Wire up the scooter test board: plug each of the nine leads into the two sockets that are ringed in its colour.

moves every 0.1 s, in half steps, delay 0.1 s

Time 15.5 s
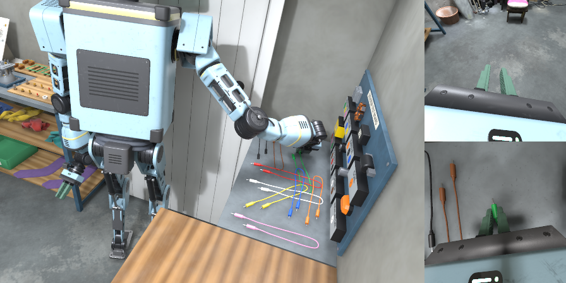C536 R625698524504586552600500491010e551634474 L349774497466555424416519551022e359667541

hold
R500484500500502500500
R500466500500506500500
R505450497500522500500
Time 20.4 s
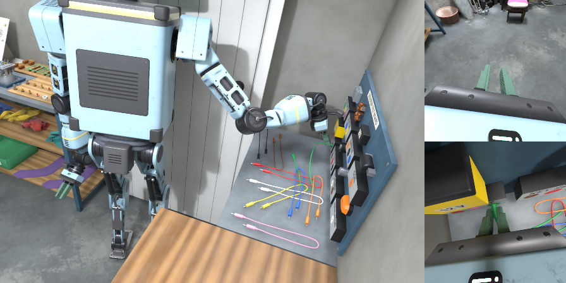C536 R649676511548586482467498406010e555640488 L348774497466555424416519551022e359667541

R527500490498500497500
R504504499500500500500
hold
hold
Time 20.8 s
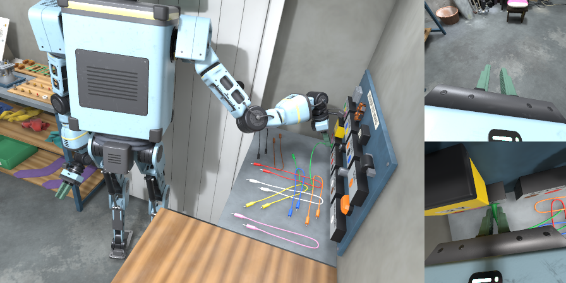C536 R649676511547586482467498406010e555640487 L349774497466555424416519551022e359667541

hold
hold
R502504499
R497504500
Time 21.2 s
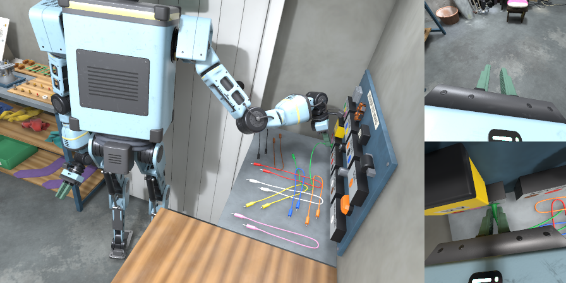C536 R649676511547586482467498406010e555640487 L349774497466555424416519551022e359667541

hold
hold
R497504500501500502512
hold
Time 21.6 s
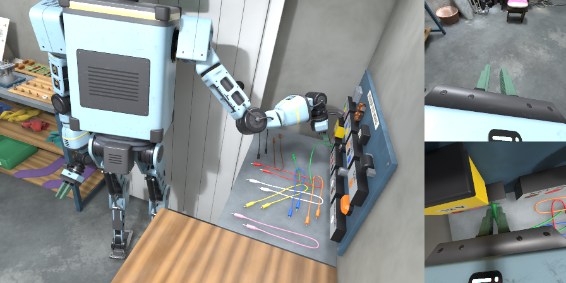C536 R649676511548586482467498406012e554640487 L349774497466555424416519551022e359667541

hold
hold
R498498501
R491484504
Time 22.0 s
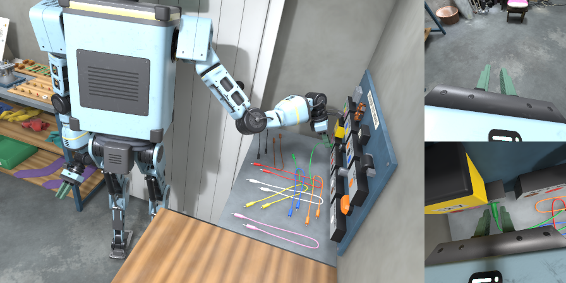C536 R648677511548586482467499406022e554640487 L349774497466555424416519551022e359667541

R481468504500494500500
R467456499500472500500
R454452491500448500500
R448462478500432500500
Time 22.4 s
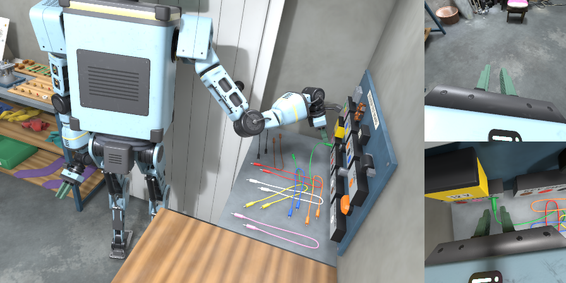C536 R641668511550586492487499401022e549640479 L349774497466555424416519551022e359667541

R445476470500424500500
R443494467500420500500
R439504469500420500500
R436512472500420500500
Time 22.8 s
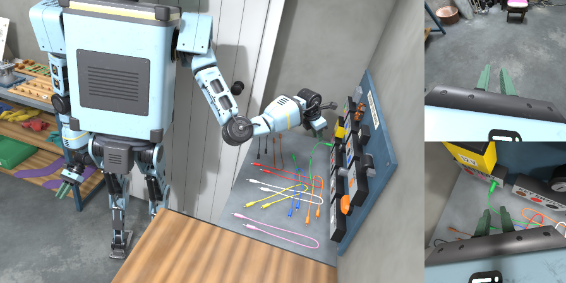C536 R629665504546586522544499410022e536638463 L349774497466555424416519551022e359667541

R434518476500420500500
R433522478500420500500
R432522484500422500500
R430522488500422500500
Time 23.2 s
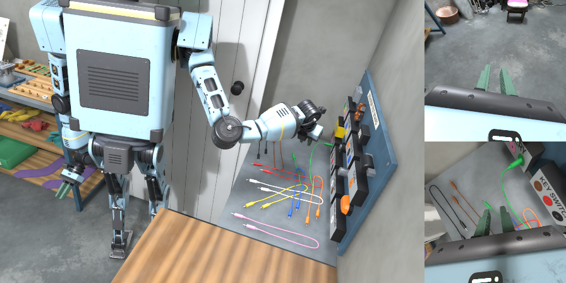C536 R614669499525586544587500451022e527633454 L349774497466555424416519551022e359667541

R428520492500420500500
R428518495500420500500
R431520495498420501500
R434520497498418501500
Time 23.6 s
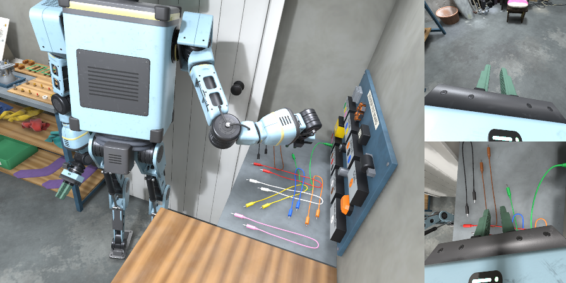C536 R598673497495586551600500509022e527629451 L349774497466555424416519551022e359667541

R437518498500418500500
R439520497500420500500
R441522495500420500500
R439524494498420501500
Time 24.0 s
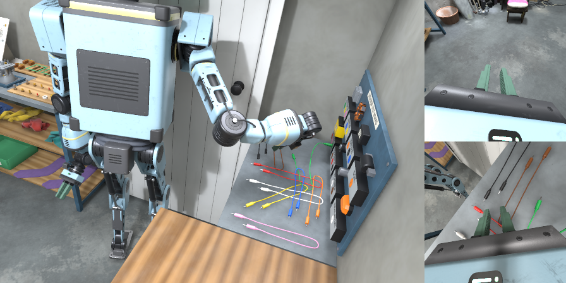C536 R585678497466586540576500565022e531626450 L349774497466555424416519551022e359667541

R440526491498422501500
R445528488500426500500
R453528489500436500500
R469528490500456500500
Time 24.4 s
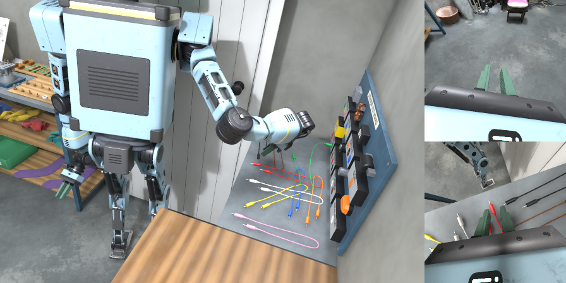C536 R573684494450585516532501595022e533623450 L349774497466555424416519551022e359667541

R485524496500476500500
R494514499
R500504500500498500500
hold
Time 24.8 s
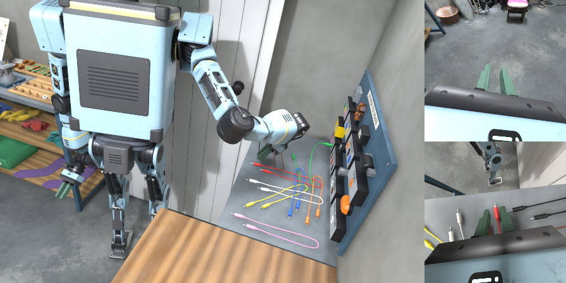C536 R571687494449585511521500598022e534623451 L349774497466555424416519551022e359667541

hold
R500514500500502500500
R502530499498504501500
R502540499
R502540499501502502500
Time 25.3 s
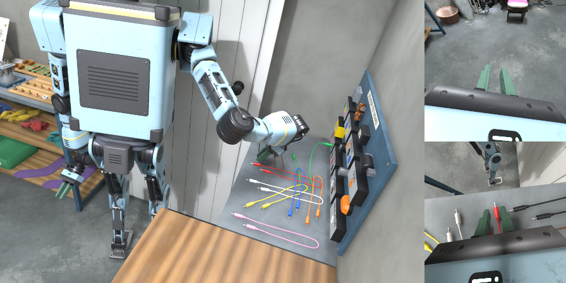C536 R571691493448585511522501597022e534625452 L349774497466555424416519551022e359667541

R502534499
R502524499
R500510500
hold
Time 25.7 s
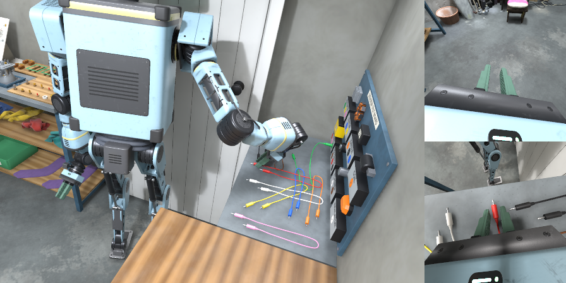C536 R571697493448584512523501597022e535628454 L349774497466555424416519551022e359667541

R500502500500500500478
hold
hold
hold
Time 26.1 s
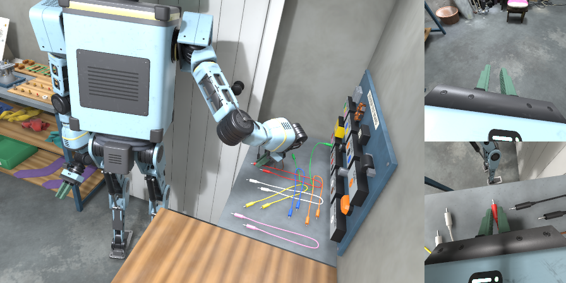C536 R571697493448584512523501597010e535628454 L349774497466555424416519551022e359667541

hold
hold
R500484500500502500500
R503466500500508500500
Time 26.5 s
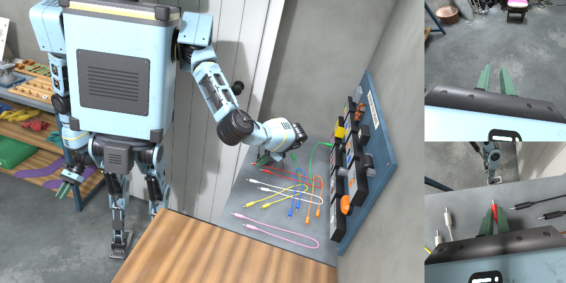C536 R571696493448585512523501597010e534627453 L349774497466555424416519551022e359667541

R510458500500526500500
R518460497500544500500e478502489
R528468498501554502500e475508493
R532478497501558502500e478512496
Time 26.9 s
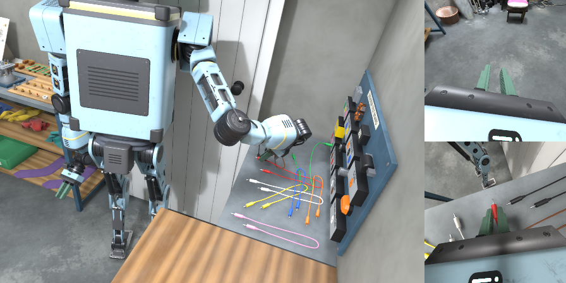C536 R575688493454585526550501586010e531627451 L349774497466555424416519551022e359667541

R535484497500560500500
R536486499500560500500
R534484500500558500500
R534482500502558499500
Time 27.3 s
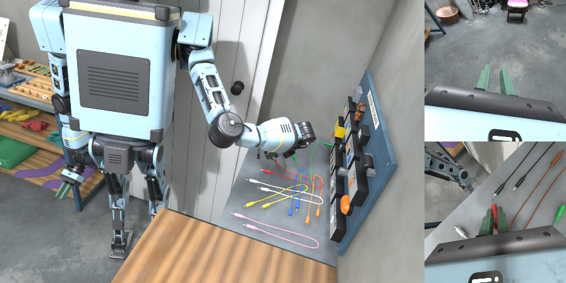C536 R583684493469585544583501556010e526629450 L349774497466555424416519551022e360667540

R534480500502560499500
R536480499500560500500
R536482499500560500500
R537484501500560500500
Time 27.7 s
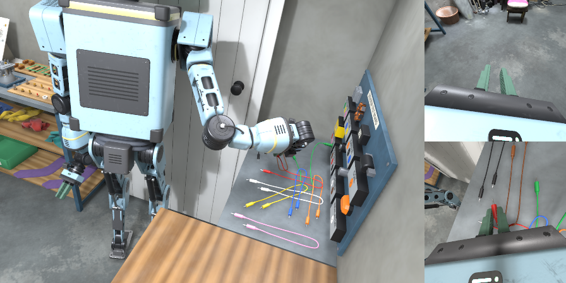C536 R590680493492585553599501513010e519632450 L349774497466555424416519551022e360667540

R537484501500560500500
R538486498500558500500
R539488497502558499500
R540488498502560499500
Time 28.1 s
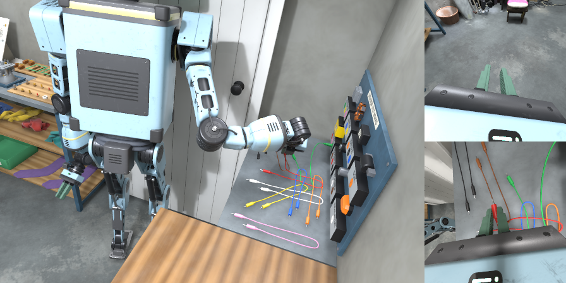C536 R599677493516585551595501469010e515635450 L349774497466555424416519551022e360667540

R540490498500560500500
R541492496500560500500e494522516
R543494492500560500500e499524520
R542494490500560500500e505522521
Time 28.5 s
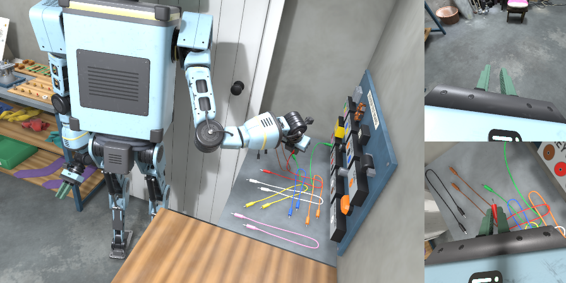C536 R608675492537585538571500430010e514639454 L349774497466555424416519551022e359667541

R543496492500560500500e510524525
R542498490500558500500
R542498490500560500500
R537498491499560498500
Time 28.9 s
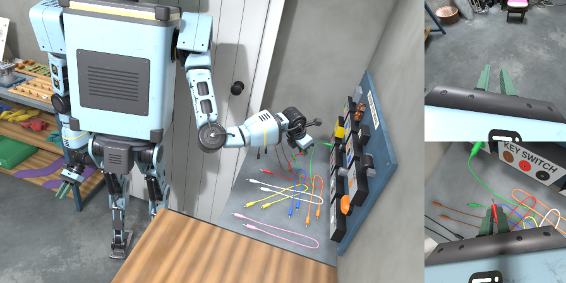C536 R617675490550585518534500406010e518644460 L349774497466555424416519551022e359667541

R532500490499560498500
R527500490500560500500
R526502492500560500500
R527502490499556498500
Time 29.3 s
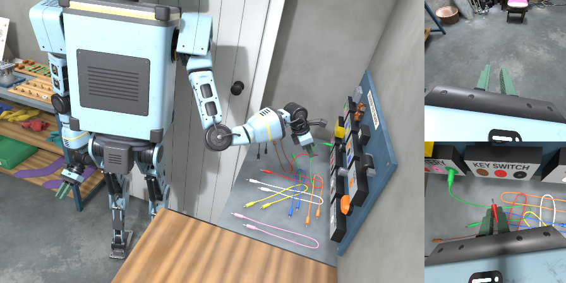C536 R624675488553585493489499401010e525649469 L349774497466555424416519551022e359667541

R537504486499542498500
R544504486500526500500
R538504485500512500500
R526504489
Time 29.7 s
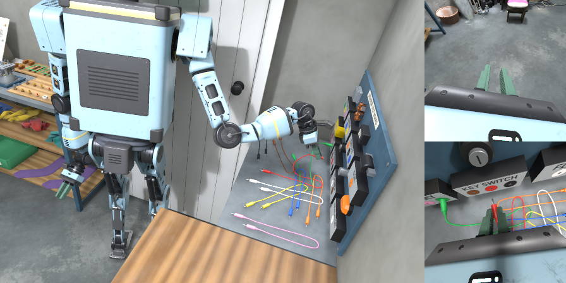C536 R632676485550584481467499406010e533649475 L349774497466555424416519551022e359667541

R514502495
hold
hold
hold
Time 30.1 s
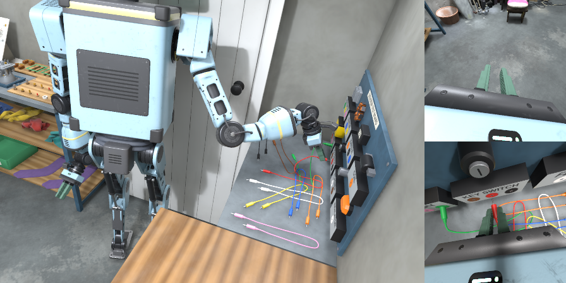C536 R634676484551584481467499405010e535649475 L349774497466555424416519551022e359667541

R502500499
R505498497
R509498496
R509500496
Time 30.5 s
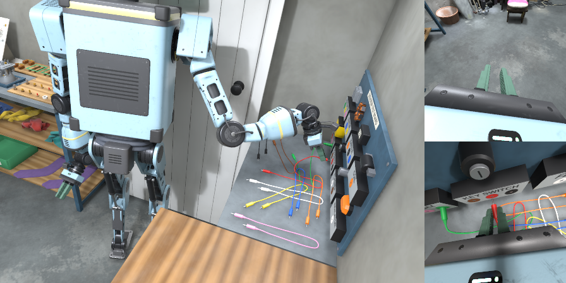C536 R635676484551584481467499405010e535648475 L349774497466555424416519551022e359667541

R509500496
R509500496
R510500498
R512500496500498500500
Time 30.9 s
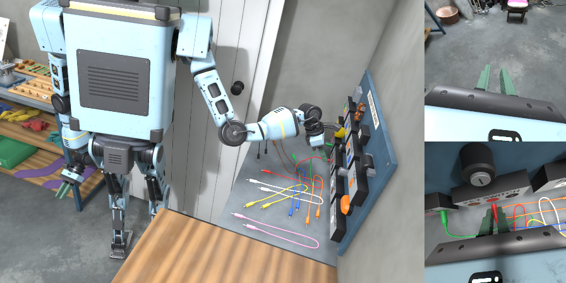C536 R637676483550584481467499405010e537647476 L349774497466555424416519551022e359667541

R515500494
R515500494500500500500
R515500494
R520500493
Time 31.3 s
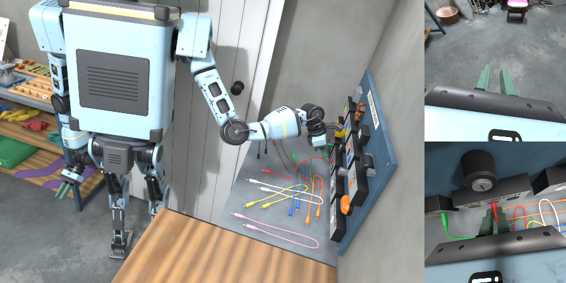C536 R638676483549585482468498405010e539646476 L348774497466555424416519551022e359667541

R521500492
R523500491
R523500491499500498500
R527500490
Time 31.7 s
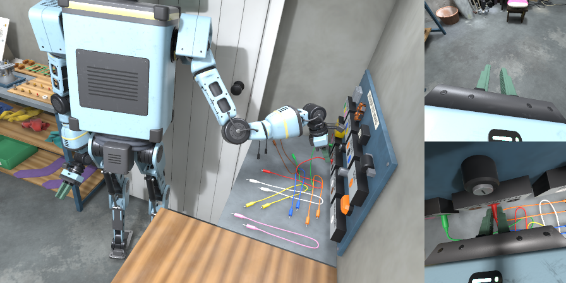C536 R639676482548586482468498405010e540646476 L348774497466555424416520551022e359667541

R504504499499500498500
hold
R503504498
hold
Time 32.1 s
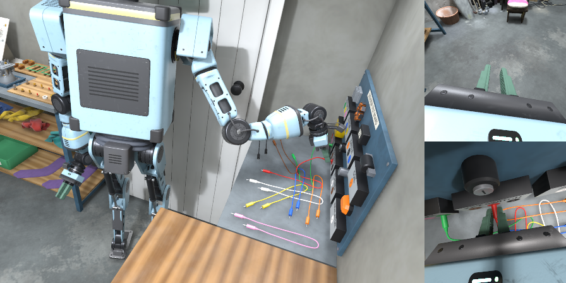C536 R639676482548586482468498405010e540646476 L349774497466555424416519551022e359667541

hold
R502504499
R497504500
R496504501
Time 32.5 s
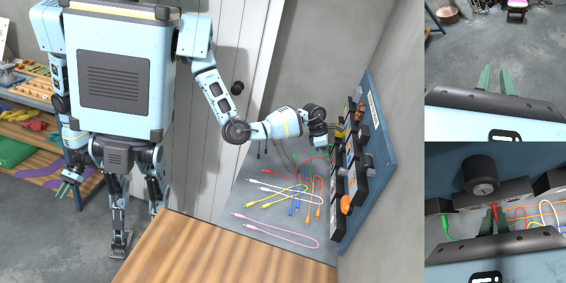C536 R639676482549585482468498405010e539646476 L349774497466555424416519551022e359667541

R496502501501500502500
hold
hold
R500500500500500500500
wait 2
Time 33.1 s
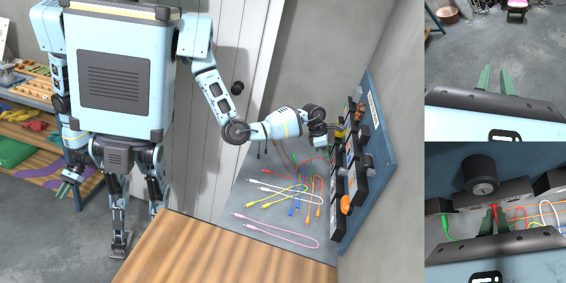C536 R639676482549585482468498405010e539646476 L349774497466555424416519551022e359667541

hold
R498500501500500500512
hold
hold
hold
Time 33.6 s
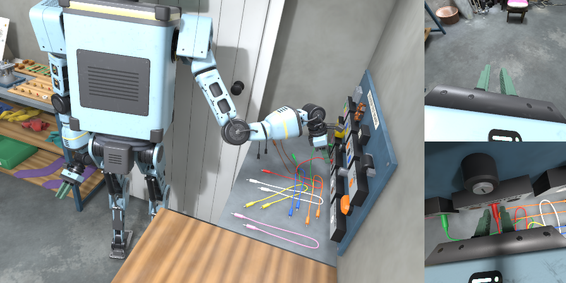C536 R639676483549585482468498405022e539646476 L349774497466555424416519551022e359667541

R497496500
R488484504501500502500
R474470511
R454452525501500504500
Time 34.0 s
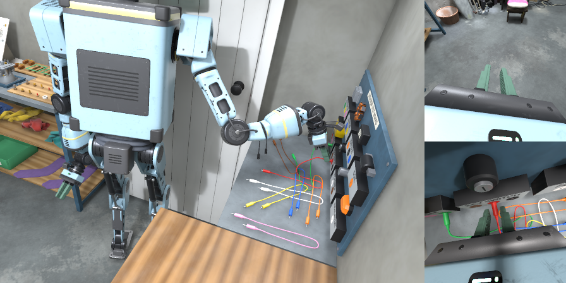C536 R636672484549586483468499405022e538647475 L349774497466555424416519551022e359667541

R436448538501502509517
R417460549505504514500
R400482553506510515500
R391506547505520514500
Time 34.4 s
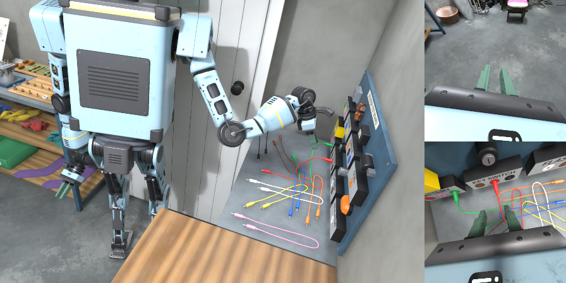C536 R619664493541590483465498406039e533650476 L349774497466555424416519551022e359667541

R395528542504528509500
R408554540502538503500
R421570544498542497500e438542537
R430572554493542493500
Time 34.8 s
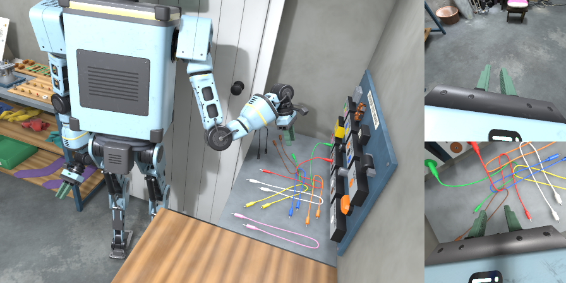C536 R598674502534590474442498419039e521659482 L349774497466555424416519551022e359667541

R437562564491536491500
R448542571491528491500
R457532564493520493500
R473528541497512495500
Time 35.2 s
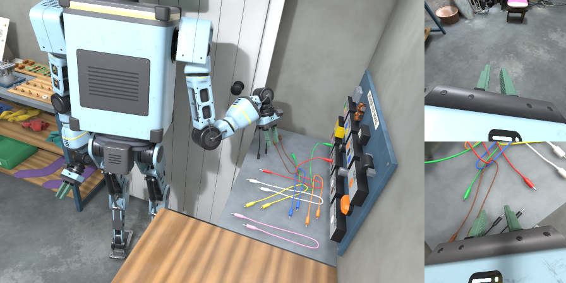C536 R586684517532586461425498434039e513665493 L349774497466555424416519551022e358667541

R487522519499506498500
hold
hold
hold
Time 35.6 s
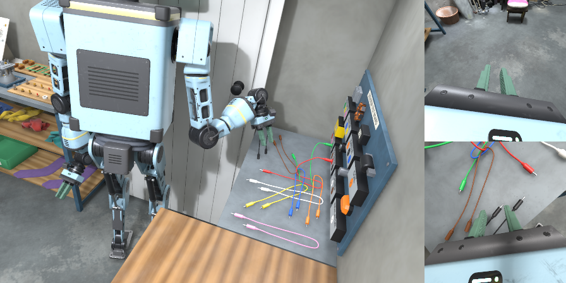C536 R585687519532586459423498436039e511666496 L349774497466555424416519551022e359667541

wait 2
R502516499
R503532498497500500500
R503540498
R504542499e491498494
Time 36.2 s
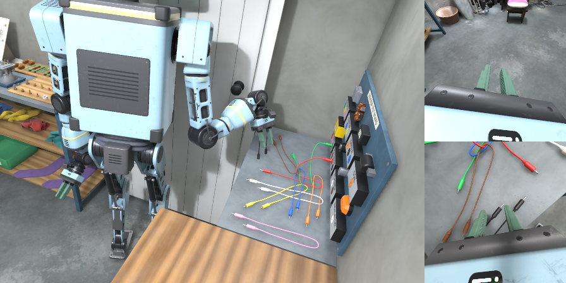C536 R585691519532585458423498436039e510666496 L349774497466555424416519551022e359667541

R502536499
R500524500
R500512500
hold
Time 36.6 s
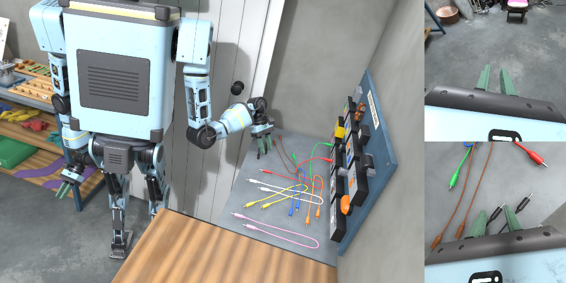C536 R585698519532585458423498436039e509666495 L349774497466555424416519551022e359667540

hold
R500504500500500500461
hold
hold
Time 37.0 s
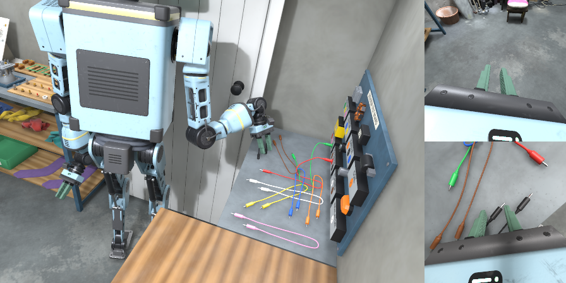C536 R586698519533585458423499436029e509666495 L349774497466555424416519551022e359667540

hold
hold
hold
hold
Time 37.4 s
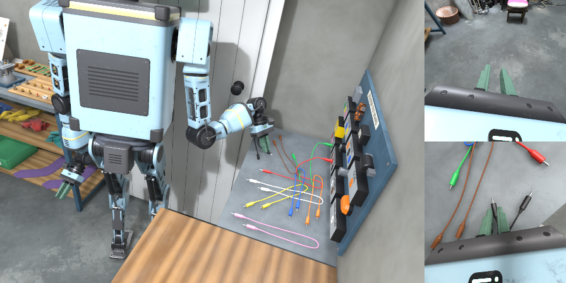C536 R586698519533585458423499436010e508666495 L349774497466555424416519551022e359667540

hold
R500486497500496500500
R501468494500490500500
R507458483499470498500
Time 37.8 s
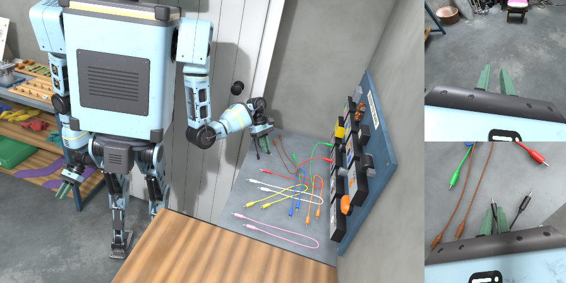C536 R586696518534585459425499434010e509665493 L349774497466555424416519551022e359667540

R512460465497448500500
R521464436499438498500e481452383
R530466415499442498500e478438376
R541462402499460498500e488436396
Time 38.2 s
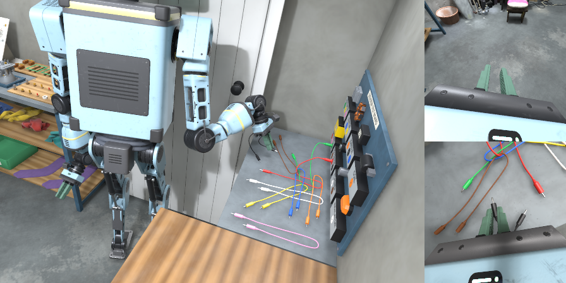C536 R589688508547584474454498411010e505656471 L349774497466555424416519551022e359667541

R551458403500478497500e501444426
R564448418e526456450
R574440435499498498500e551464469
R574446448e559468480
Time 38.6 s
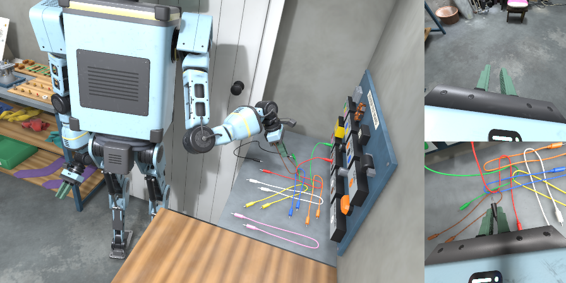C536 R602677489552584481468499405010e511645459 L349774497466555424416519551022e359667541

R568462454e551472486
R569494459500502500500
R571520465501502502500
R566526473
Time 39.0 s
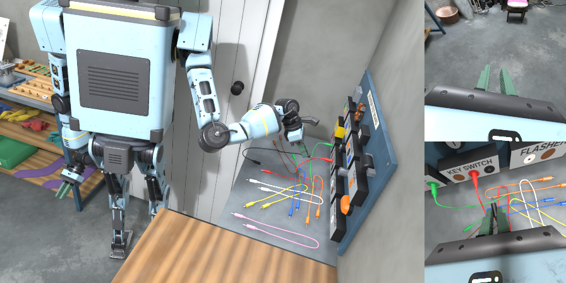C536 R617672479551584481467498405010e522641458 L349774497466555424416519551022e359667541

R557516480
R541508486
R526504492
R512502496
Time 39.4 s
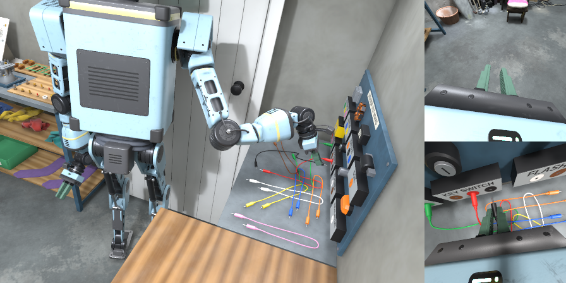C536 R628676475551584481467499406010e529640460 L349774497466555424416519551022e359667541

hold
hold
hold
hold
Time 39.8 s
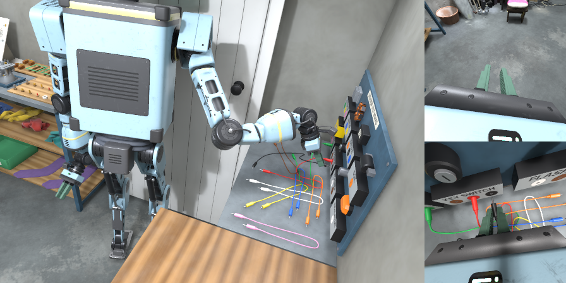C536 R629676474551584481467499406010e529640460 L349774497466555424416519551022e359667541

R500500500
R504500499
R509500496500498500500
R511500495
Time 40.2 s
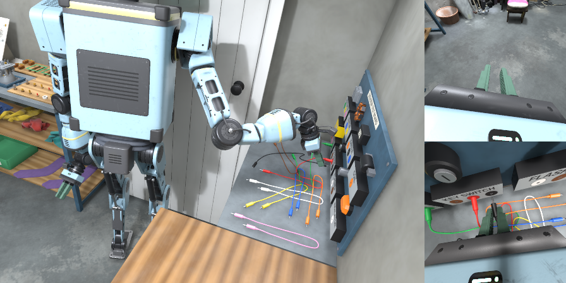C536 R630676474551584481467499405010e530639461 L349774497466555424416519551022e359667541

R509500496
R510500498
R510500498
R512500496
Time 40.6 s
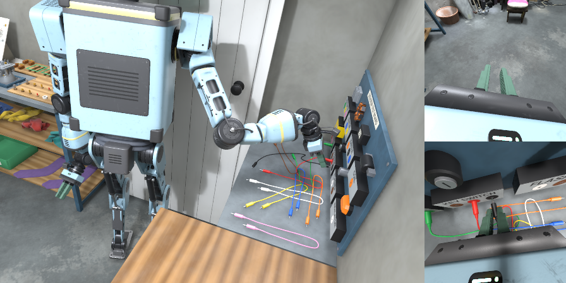C536 R632676473551584481468498405010e532639461 L349774497466555424416519551022e359667541

R512498496500500500500
R514498495
R514498495
R515498494
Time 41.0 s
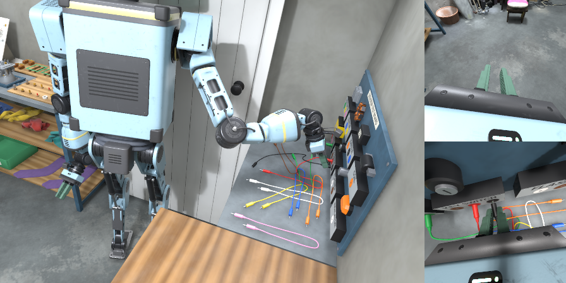C536 R634676473550585482468498405010e534638461 L349774497466555424416519551022e359667541

R518500495499500498500
R520500493
R520500493
R524500493500500497500
